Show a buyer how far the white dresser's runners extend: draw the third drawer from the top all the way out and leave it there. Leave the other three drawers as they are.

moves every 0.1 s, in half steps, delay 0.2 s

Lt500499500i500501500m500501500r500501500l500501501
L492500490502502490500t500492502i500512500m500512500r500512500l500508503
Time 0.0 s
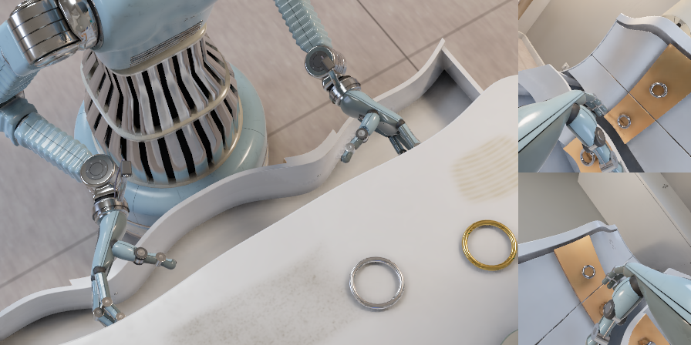C563 R438840368587520454458479412108t516523626i525655627m507655627r489656622l472656603e357843469 L541862437469511405405497530108t516477626i525345627m507345627r489344622l472344603e485842555

L483500475505508474500t500490502l500509503
L476502465506510464500t500489500i500512500m500512500r500512500l500512501
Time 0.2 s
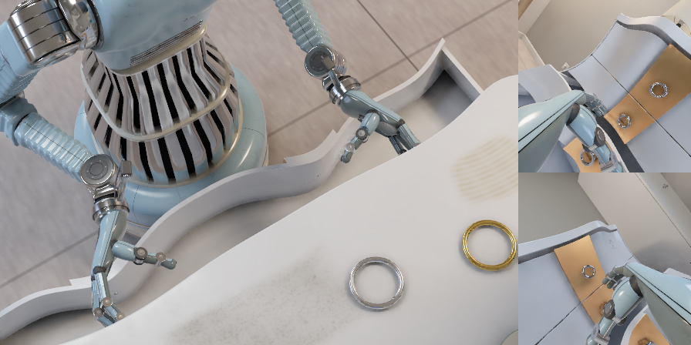C563 R438840368587520454458479411108t516523626i525655627m507655627r489656622l472656603e357842469 L540862436469511405405498531108t516477626i525346627m507346627r489345622l472345604e485842555

L472502461506512460500t500489500i500512500m500512500r500512500l500511499
L468502460508514458500t500489499i500511500m500511500r500511500l500510499
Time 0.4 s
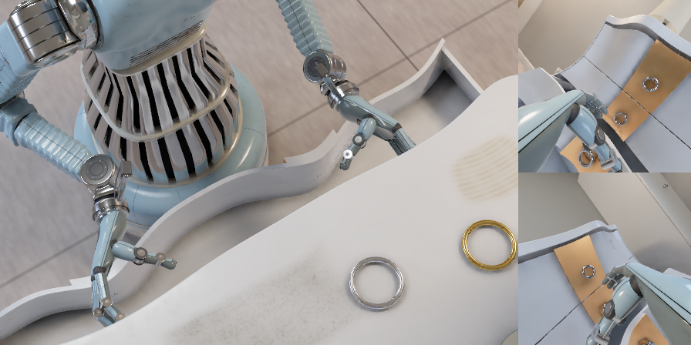C563 R438841368587520454458479411108t516523626i525655627m507655627r489656622l472656603e357843469 L538862433468518407406509534097t516470628i525356627m506356627r489355622l472353607e489842555

L468502460508514456500i500505500m500505500r500505500l500504500
L468502460506512456500t500493499i500503500m500503500r500503500l500502500
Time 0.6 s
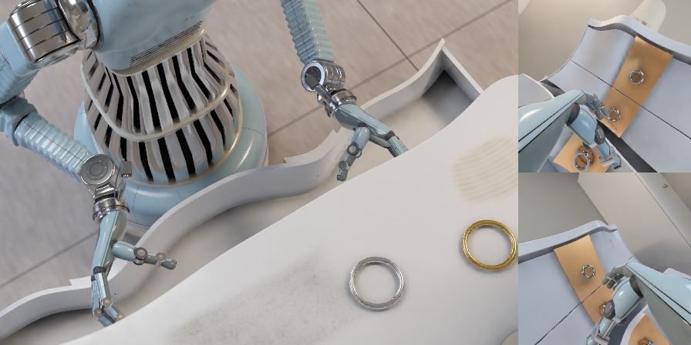C563 R438841368587520454458479412108t516523626i525655627m507655627r489656622l472656603e357843469 L535863428467525409411522539085t516465629i525363627m506363627r489362622l473361606e494842553

L468504460506512458500t500495500
L468506460508514458500t500499500i500503500m500502500
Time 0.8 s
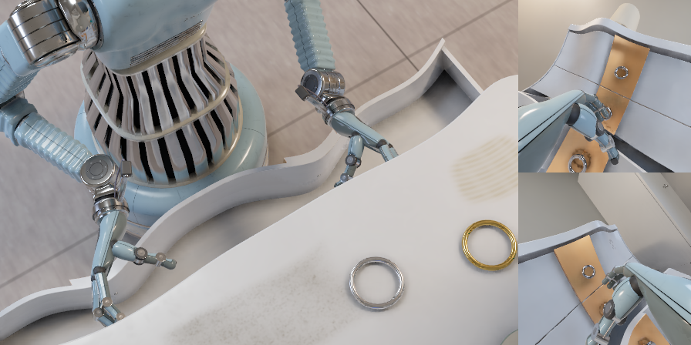C563 R438841368587520454458479412108t516523626i525655627m507655627r489656622l472656603e357843469 L531864424468533411418536544075t516457627i525366627m506366627r489366622l473364606e498843551

L470508461508514458500t500496500i500505500m500503500
L470510461508512458500t500499500i500499500m500501500
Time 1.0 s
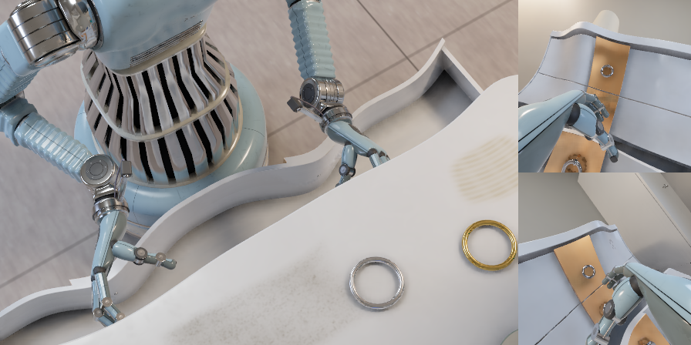C563 R438841368587520454458479412108t516523626i525655627m507655627r489656622l472656603e357843469 L527865420470541414427548548071t516455628i525368627m506367627r489367622l473365606e501844548

L470512461508512458500i500498500m500499500
L472518461508512458500m500499500
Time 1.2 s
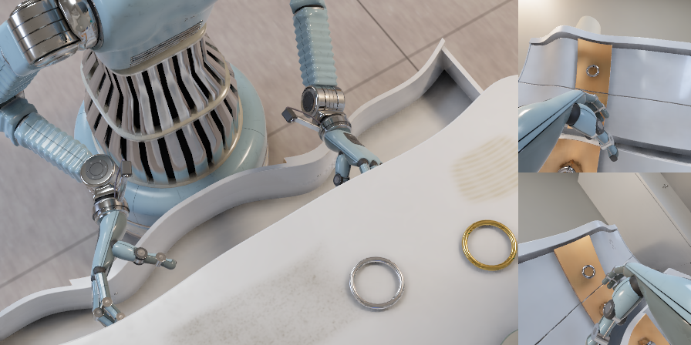C563 R438841368587520454458479412108t516523626i525655627m507655627r489656622l472656603e357843469 L524866415473548416438558553068t516454628i525371627m506369627r489367622l473365606e504845544

L476524463508512458500m500499500
L483526469508512460500
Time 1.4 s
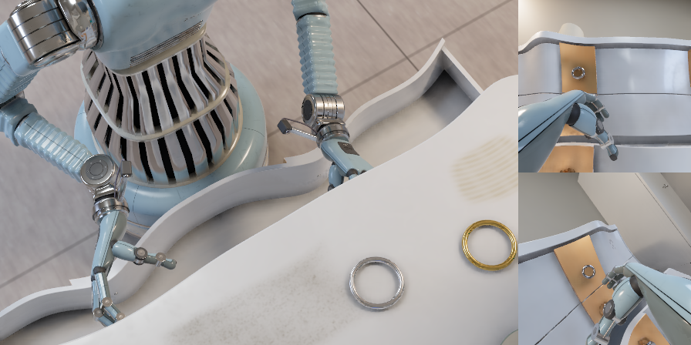C563 R438841368587520454458479412108t516523626i525655627m507655627r489656622l472656603e357843469 L521868411478555419451565558069t516454628i525368627m506368627r489367622l473365606e506847540

L491528476508512464500
L497522486505508476500
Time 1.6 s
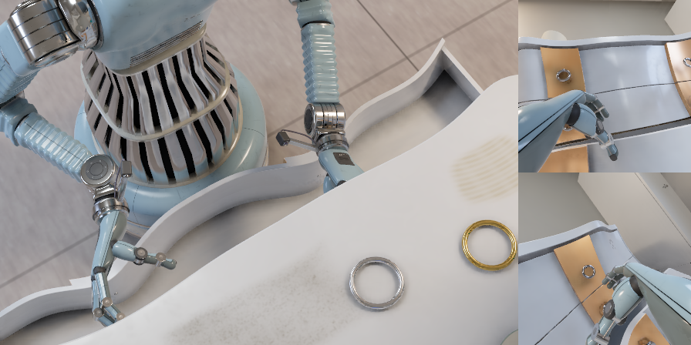C563 R438841368587520454458479412108t516523626i525655627m507655627r489656622l472656603e357843469 L519871407484560422465571561069t516454628i525368627m506368627r489367622l473365606e509848536

L500510494
hold
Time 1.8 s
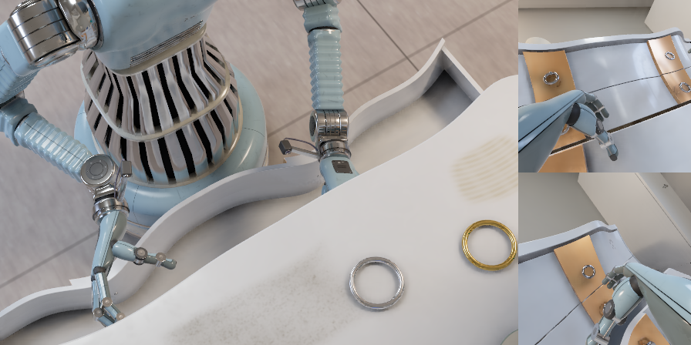C563 R438841368587520454458479412108t516523626i525655627m507655627r489656622l472656603e357843469 L518874404489564424476573564070t516454628i525368627m506368627r489367622l473365606e513848533

L500500500500500500500
hold
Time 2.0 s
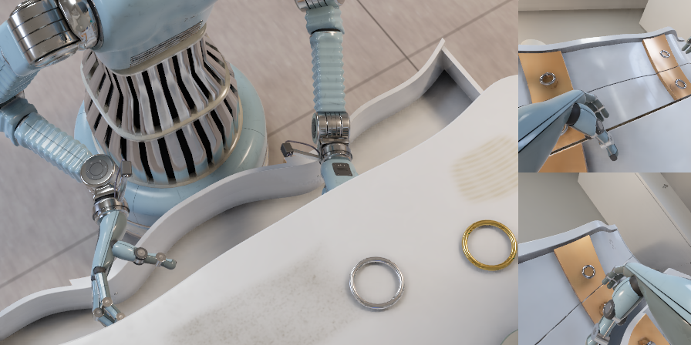C563 R438841368587520454458479412108t516523626i525655627m507655627r489656622l472656603e357843469 L518875404489564424478573565070t516454628i525368627m506368627r489367622l473365606e514848532

hold
L502510500
L502526496
L502540494
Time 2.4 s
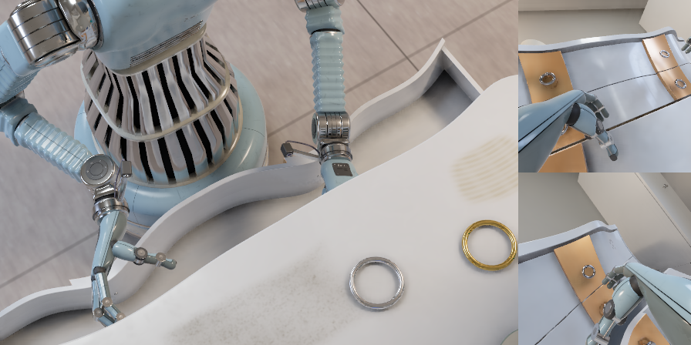C563 R438841368587520454458479411108t516523626i525655627m507655627r489656622l472656603e357843469 L518875404490564424478573565070t516454628i525368627m506368627r489367622l473365606e514848532

L504546494
L502540498
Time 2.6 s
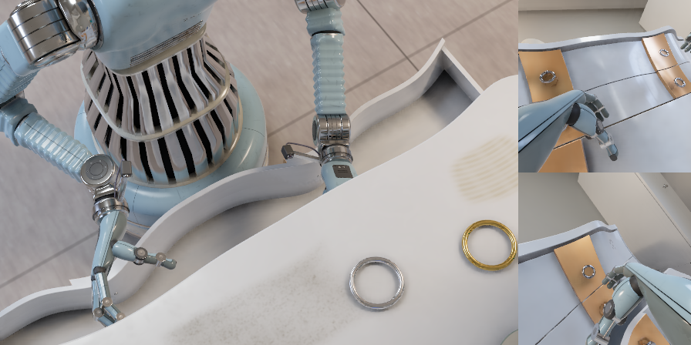C563 R438841368587520454458479411108t516523626i525655627m507655627r489656622l472656603e357843469 L519878404489564424478573565070t516454628i525368627m506368627r489367622l473365606e514848530

L498530504
L493520512
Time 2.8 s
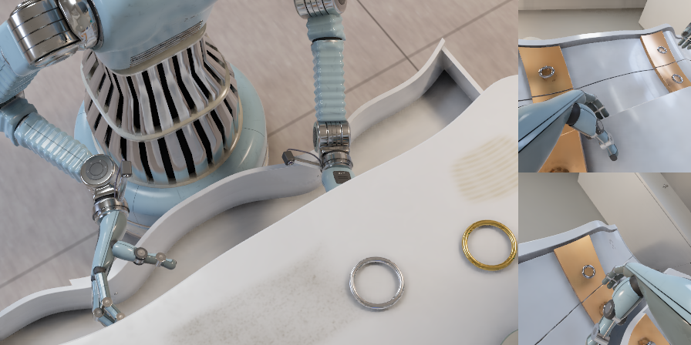C563 R438841368587520454458479412108t516523626i525655627m507655627r489656622l472656603e357843469 L519883403489564424478573565070t516454628i525368627m506368627r489367622l473365606e515849527

L489508518502502502500
L485506529502504502500
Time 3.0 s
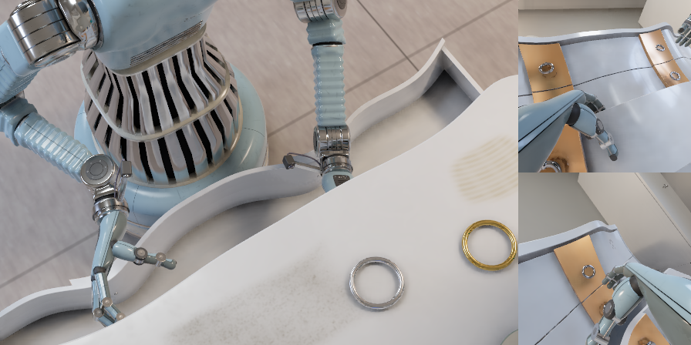C563 R438841368587520454458479412108t516523626i525655627m507655627r489656622l472656603e357843469 L519887403489564424478573564070t516454628i525368627m506368627r489367622l473365606e514849526

L480504539502504500500
L474504551502506500500l501504502
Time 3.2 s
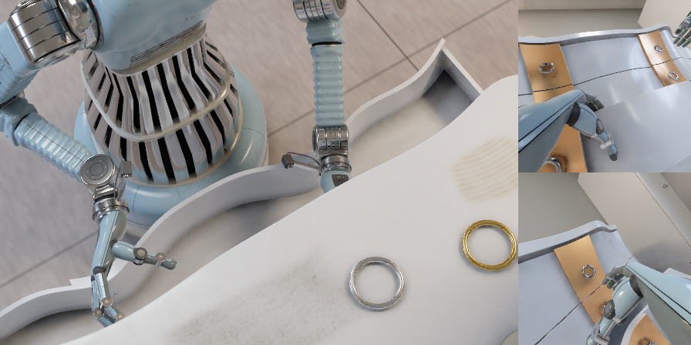C563 R438841368587520454458479412108t516523626i525655627m507655627r489656622l472656603e357842469 L518887404488564424479573565070t516454628i525368627m506368627r489367622l472362605e515849527

L467504561500508502500
L461502574500510502500l501505502
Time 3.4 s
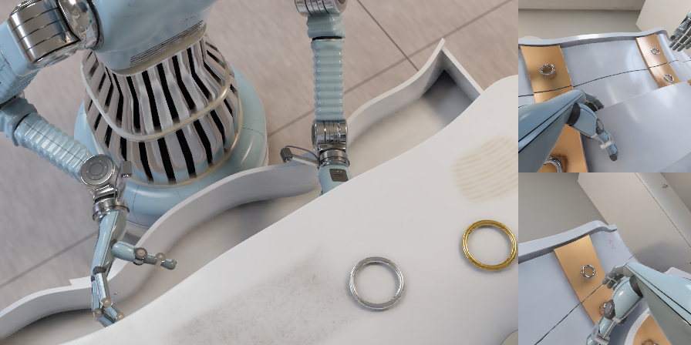C563 R438841368587520454458479412108t516523626i525655627m507655627r489656622l472656603e357843469 L516887408487565425480573566070t516454628i525368627m506368627r489367622l472362605e515848530

L454502586502512500500i500501500l501506502e509468558
L450502594502514500500
